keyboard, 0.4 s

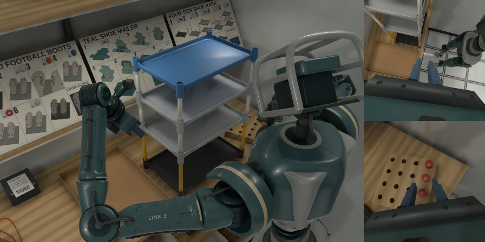R 423 1025 1362, 4 79 62, 100 -1 -6, 40. L -134 613 770, 39 83 39, 66 5 -75, 18. Base. Camera 1127, 0 60 80, 100 1 0

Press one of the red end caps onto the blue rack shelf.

R> d5 f31 w24
